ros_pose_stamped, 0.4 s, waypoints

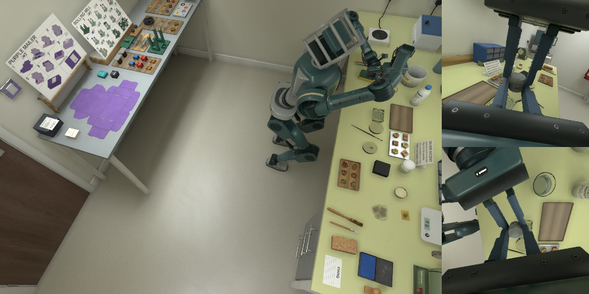R 401 85 1004, 1 0 -100, 97 23 1, 27. L 401 85 975, 43 -90 -6, -90 -43 0, 24. Base. Camera -57 -1132 2184, -22 42 -88, 94 32 -8
right_pose: {position: {x: 0.4008, y: 0.0846, z: 1.0036}, orientation: {x: 0.619, y: 0.785, z: 0.003, w: 0.005}}
right_gripper: {position: 0.0273}
left_pose: {position: {x: 0.4009, y: 0.0852, z: 0.9753}, orientation: {x: 0.614, y: -0.390, z: 0.580, w: 0.366}}
left_gripper: {position: 0.0244}
base: {forward: 0.0000, left: 0.0000, turn_left: 0.000}

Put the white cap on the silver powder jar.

right_pose: {position: {x: 0.4003, y: 0.0847, z: 1.0034}, orientation: {x: 0.618, y: 0.786, z: 0.003, w: 0.005}}
right_gripper: {position: 0.0423}
left_pose: {position: {x: 0.4012, y: 0.0849, z: 0.9751}, orientation: {x: 0.615, y: -0.389, z: 0.580, w: 0.366}}
left_gripper: {position: 0.0001}
base: {forward: 0.0001, left: 0.0002, turn_left: 0.000}
